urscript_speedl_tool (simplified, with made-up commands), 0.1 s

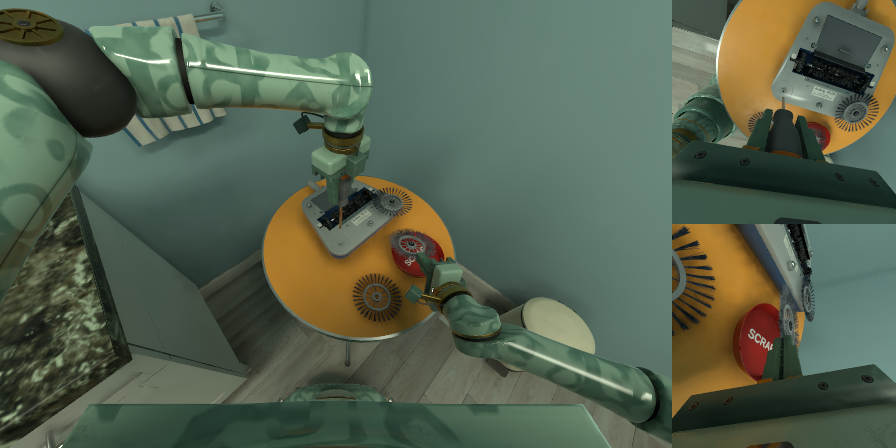R 219 507 281, -11 43 90, -3 -90 43, 2. L 9 345 353, -2 100 1, 68 1 73, 32. Base. Head 0 52. Camera 1334, 0 79 61, 100 0 0

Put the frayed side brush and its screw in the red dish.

right: speedl(in_tool([-0.071, -0.036, 0.026, 0.09, -0.01, 0.06]), a=5)
right: rq_move(255)
left: speedl(in_tool([0.000, 0.000, 0.000, 0.00, 0.00, 0.00]), a=5)
left: rq_move(255)
set_base([0.000, 0.000, 0.00])
set_head([0.00, 0.00])
